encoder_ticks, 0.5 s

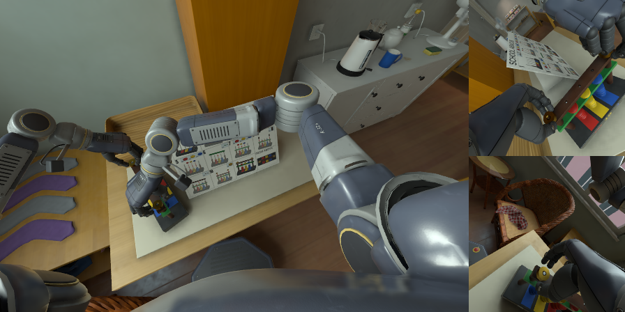R joints -3 80 -93 85 103 -56 -39, 295 179 191, 0 0 -100, -50 86 0, 34, tips 15 22 125, 24 71 126, 7 71 125, -10 40 66, -22 39 60. L joints 68 69 -80 86 101 -81 -65, 458 270 189, 0 0 -100, -19 98 0, 18, tips 17 -30 124, 24 -62 125, 5 -64 125, -10 -43 56, -22 -42 51. Torso joints 622. Base. Head -11 57. Camera 101 -11 689, 53 -11 -84, -20 -98 0
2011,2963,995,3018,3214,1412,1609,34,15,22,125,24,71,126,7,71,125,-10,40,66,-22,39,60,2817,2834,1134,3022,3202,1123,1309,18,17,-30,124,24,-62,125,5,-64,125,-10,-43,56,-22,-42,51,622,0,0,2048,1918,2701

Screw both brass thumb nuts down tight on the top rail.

2010,2963,995,3018,3214,1412,1609,35,15,22,125,24,71,126,7,71,125,-10,40,66,-21,39,60,2925,2809,1089,3194,3018,1291,1712,28,17,-24,124,24,-68,125,5,-70,125,-10,-43,56,-21,-41,51,622,0,0,2048,1916,2701
